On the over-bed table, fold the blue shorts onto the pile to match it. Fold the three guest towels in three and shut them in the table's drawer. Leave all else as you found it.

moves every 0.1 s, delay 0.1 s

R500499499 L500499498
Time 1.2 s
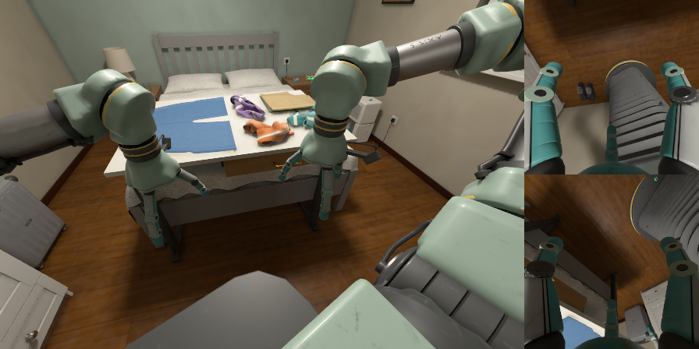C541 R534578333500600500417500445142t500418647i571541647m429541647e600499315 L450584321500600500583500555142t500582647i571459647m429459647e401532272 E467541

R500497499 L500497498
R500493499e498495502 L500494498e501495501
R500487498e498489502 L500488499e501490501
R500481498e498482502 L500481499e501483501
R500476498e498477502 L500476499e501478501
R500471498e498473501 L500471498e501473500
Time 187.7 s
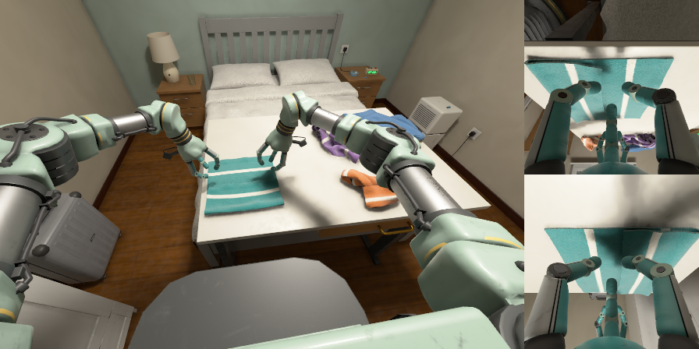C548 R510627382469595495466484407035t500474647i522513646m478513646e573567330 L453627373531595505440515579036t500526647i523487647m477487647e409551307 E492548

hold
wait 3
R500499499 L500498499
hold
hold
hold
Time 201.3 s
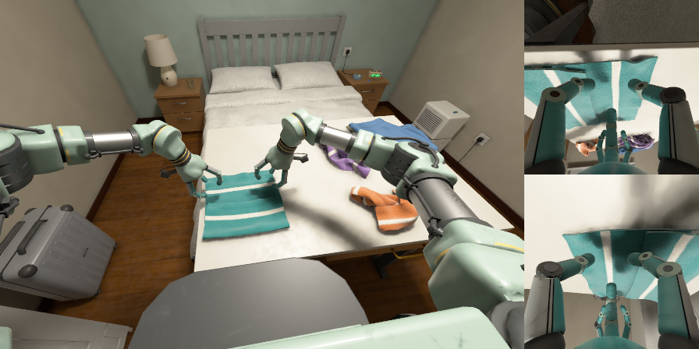C548 R509631368469595501466490406056t500464646i531518647m469518647e584573325 L456631359529595510440510580055t500536647i531482647m469482646e398548301 E492548

R492499525496500499500 L498500525496500499500
R494499517 L499499516
R497499507499500500500
hold
hold
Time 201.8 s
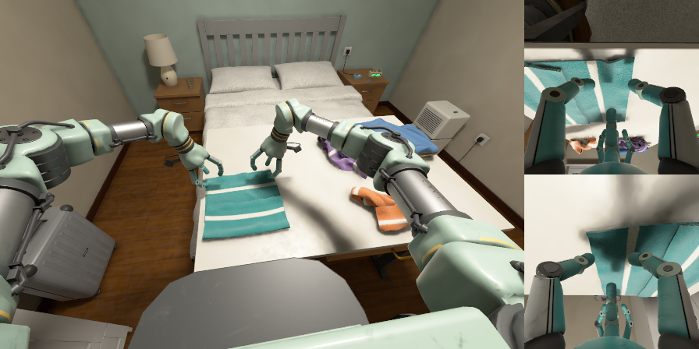C548 R505631378469595495466485407056t500464646i531518647m469518647e571570329 L455631368531595504441515579055t500536647i531482647m469482646e407551306 E492548

hold
hold
R501502500 L501502499
R501506501 L501506499
R501511502 L502511499500499500500
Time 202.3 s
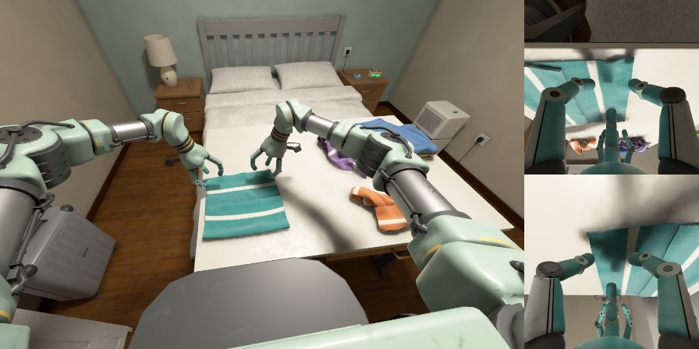C548 R505631379469595495466485407056t500464646i531518647m469518647e571570329 L455631369530595505440515579055t500536647i531482647m469482646e407551306 E492548

R501515502500501500500 L502515499
R501517501 L502517498
R501518500 L501518498
R501514499 L500515498500500500500
R501511499 L500511498
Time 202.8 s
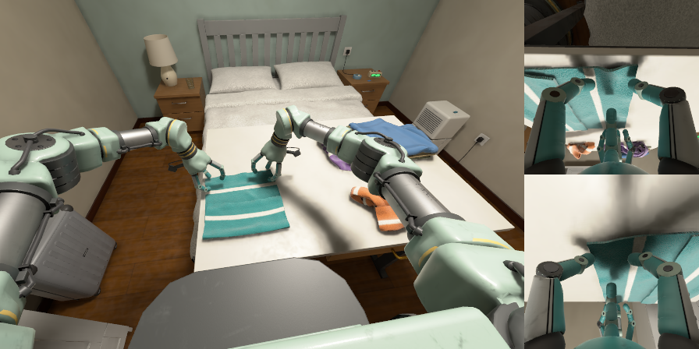C548 R506638380469595495466484407056t500464646i531518647m469518647e569573328 L456638369530595505440515578055t500536647i531482647m469482646e408556306 E492548

L500506498
R500502498
R500502498i501500500 Lt500501500
hold
hold
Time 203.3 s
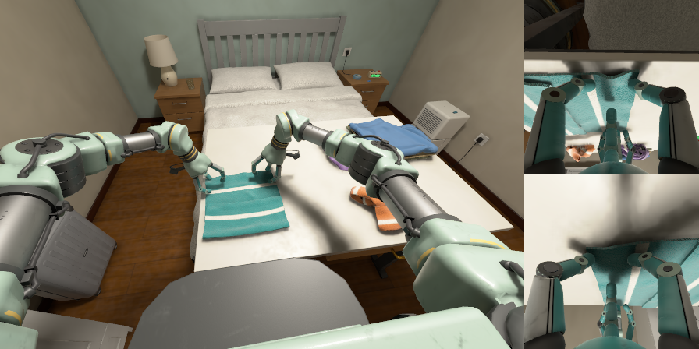C548 R506641381469595496466485407055t500464646i530518647m469518647e568575329 L456641369530595505440515578055t500536646i530482646m469482646e409558307 E492548

R501502497t500504500i496497500m505498500 L500502497t500495500i496502500m504503500
L499502496
R502502496t500504500m505498500 L499502495i496503500
R502502495t500504500i497497500m505497500 L499502495t500496500i497503500m504502500
R503502495t500504501i497497501m504497500 L499502495t500496500i497503500m504502500
R503502495t500504501i497498501m504497500 L499502495t500496500m504502500
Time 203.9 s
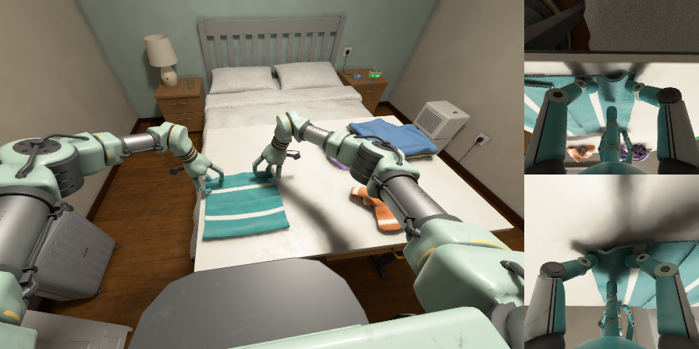C548 R506641380469595496466485407045t500469646i526516646m474515647e569575328 L455641368530595505440515578044t500530646i525484646m473485646e408558307 E492548

R503502495t500504501i497498501m505497500 L499501495t500496500i498503500m504502500
R503502495t500505500i496497500 L499501494t500496501i498503501m504502500
R503502495t500505500i496497500m505497500 L498501494i498502501m504502500
R503502495t500505500i496497500m505497500 L498502494t500496500i498502501m504502500
R503502495t500504500i496497500m505497500 L498502495t500495500i497503501m504502500
